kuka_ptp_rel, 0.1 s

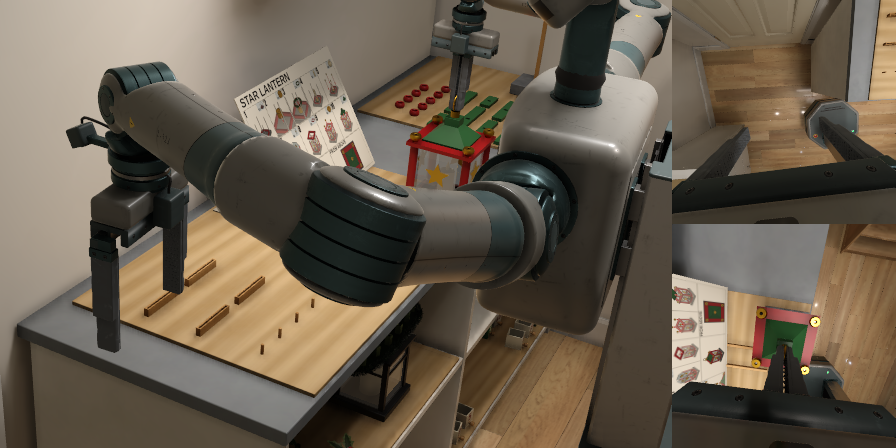R joints 74 97 -71 97 -88 93 -86, 386 -701 260, 0 0 -100, -100 8 0, 3. L joints -8 112 19 118 114 -88 33, 426 477 390, 0 0 -100, 0 -100 0, 128. Torso joints 786. Base. Camera -131 1378 1068, 31 -83 -47, -92 -38 8

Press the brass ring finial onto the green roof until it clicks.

R: PTP_REL {A1 0.11, A2 0.07, A3 0.38, A4 0.08, A5 0.05, A6 0.45, A7 0.04}
R: GRIP(0.3)
L: PTP_REL {A1 0.20, A2 -0.16, A3 -0.09, A4 0.09, A5 -0.07, A6 -0.10, A7 0.02}
